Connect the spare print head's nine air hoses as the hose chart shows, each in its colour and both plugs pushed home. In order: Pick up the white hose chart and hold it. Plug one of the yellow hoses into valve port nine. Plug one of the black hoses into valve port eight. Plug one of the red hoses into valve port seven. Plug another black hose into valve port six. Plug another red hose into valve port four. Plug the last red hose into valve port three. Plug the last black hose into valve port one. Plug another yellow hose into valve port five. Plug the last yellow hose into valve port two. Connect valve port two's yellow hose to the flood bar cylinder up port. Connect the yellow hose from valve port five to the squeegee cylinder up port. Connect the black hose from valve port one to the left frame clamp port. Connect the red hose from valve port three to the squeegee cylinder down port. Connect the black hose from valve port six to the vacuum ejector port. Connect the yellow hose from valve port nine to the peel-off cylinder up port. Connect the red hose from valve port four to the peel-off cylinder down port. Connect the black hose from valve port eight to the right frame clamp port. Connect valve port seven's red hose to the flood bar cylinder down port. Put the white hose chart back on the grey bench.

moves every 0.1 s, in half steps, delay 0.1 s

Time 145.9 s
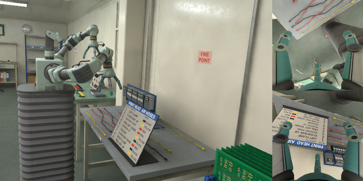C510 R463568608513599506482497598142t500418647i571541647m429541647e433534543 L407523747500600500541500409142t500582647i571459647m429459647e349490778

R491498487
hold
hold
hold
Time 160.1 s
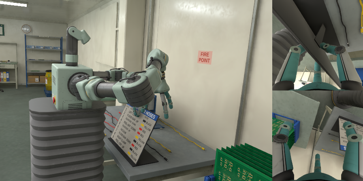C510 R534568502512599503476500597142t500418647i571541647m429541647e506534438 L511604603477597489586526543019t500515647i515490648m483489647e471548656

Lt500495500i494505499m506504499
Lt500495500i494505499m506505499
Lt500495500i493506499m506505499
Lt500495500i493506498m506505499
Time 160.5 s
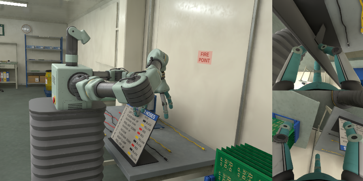C510 R534568502512599503476500597142t500418647i571541647m429541647e506534438 L511604603476597488586526543012t500509647i512491648m486490648e471548656

Lt500500499i493507498m507506499
Lt500500499m507506498
Li494507498m508507498
Lt500483492i480515485m520514486
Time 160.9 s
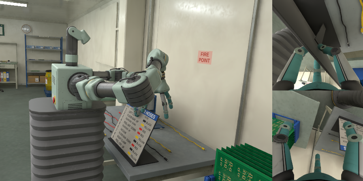C510 R534568502512599503476500597142t500418647i571541647m429541647e506534438 L511603603476596488586526543007t500509647i509492649m490491649e471548656

Lt500470480i465524466m534523467
Lt500461467i458528446m540527448
Li460528448m539527450
hold
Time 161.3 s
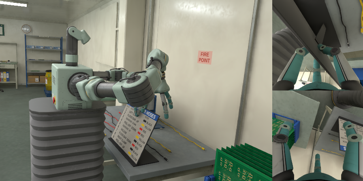C510 R534568502512599503476500597142t500418647i571541647m429541647e506534438 L511604603476596488586526543000t500507647i505493647m495493647e471548656

L492494498i460528449m538527451
L479488492
L467480486t500462468
L456474481
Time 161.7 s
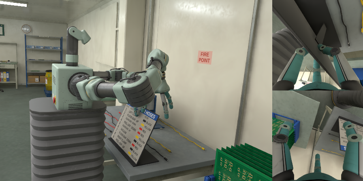C510 R534568503512599503476500597142t500418647i571541647m429541647e506534438 L510603602476596488586527543000t500507647i505493647m496493646e471548656

L452472479
L452474479
L454470480
L458466482m538526452
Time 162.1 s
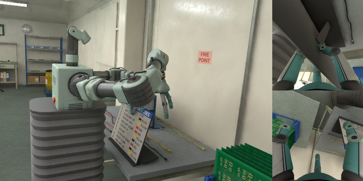C510 R534568502512599503476500597142t500418647i571541647m429541647e505534438 L502599598477597489586526543000t500507647i505494647m496494646e470548658

L467454486
L478440494498502499500
L482432509498506499500
L474436530500514500500
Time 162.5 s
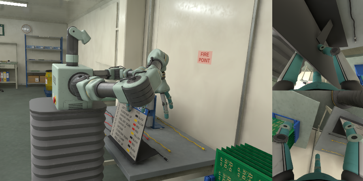C510 R534568503512599503476500597142t500418647i571541647m429541647e505534438 L498593596477597489587525543000t500507646i505494647m496494646e469545659

L463452553500524500500
L447470577500534500500
L438482592500540500500
L430488599499544502500e428482567
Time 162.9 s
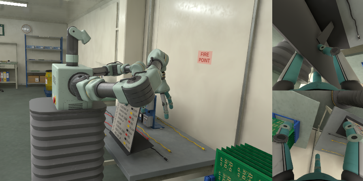C510 R534568502512599503476499597142t500418647i571541647m429541647e505534438 L491587606476597492592525529000t500507646i505494647m496494646e464538664

L427490600499546502500e423476563
L427492600501546503500
L430490599502546501500
L431490598500546500500
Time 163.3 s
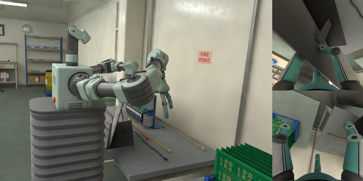C510 R534568503512599503476500597142t500418647i571541647m429541647e505534438 L479586624474597499597526504000t500507646i505494647m496494646e450534676

L431488598500546500500
L430490599500546500500
L429490601502546501500
L429490601502546501500
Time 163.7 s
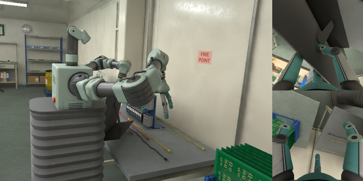C510 R534568503512599503476500597142t500418647i571541647m429541647e505534438 L468586641475597505594525477000t500507646i505494647m496494646e433529685

L430490599502546501500
L430490599500546500500
L428490598500546500500
L428490598502546501500
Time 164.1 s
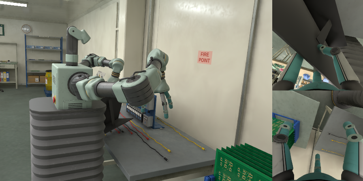C510 R534568503512599503476500597142t500418647i571541647m429541647e505534438 L456586659478597512585525453000t500507646i505494647m496494646e413526690

L425490595502546501500
L420490592502544501500
L414490587501542503500
L409490583502538501500
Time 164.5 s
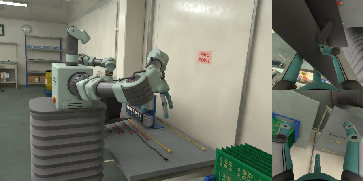C510 R534568503512599503476500597142t500418647i571541647m429541647e505534438 L443586676482597517569525432000t500507646i505494647m496494646e391528692

L403490577502534501500
L398492568502530501500
L400494556502526501500
L410494539502518501500e422580473
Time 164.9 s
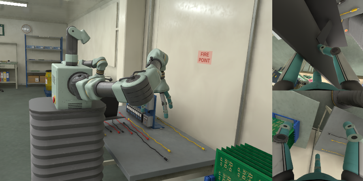C510 R534568503512599503476500597142t500418647i571541647m429541647e505534438 L426586689486597520554525420000t500507646i505494647m496494646e369539689

L420492528502512501500e434556470
L420492523504510502500e431532464
L405492523504508502500e415520450
L389492522504506502500e401506439
